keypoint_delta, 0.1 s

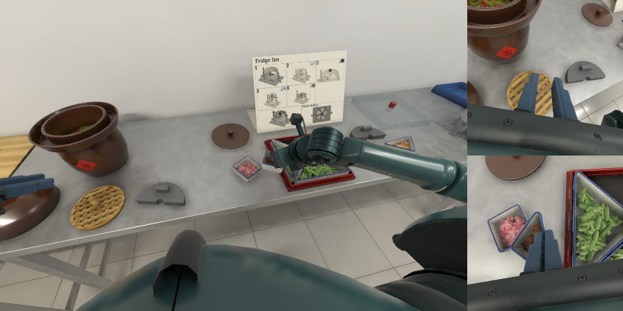R 134 423 395, -27 79 56, 90 0 43, 2. L -416 319 230, 30 62 73, 92 1 -38, 21. Base. Camera 509, 0 72 69, 100 0 0

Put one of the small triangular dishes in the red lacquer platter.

R499500500505499502497499498 L499500500501501500501501500 B499474499
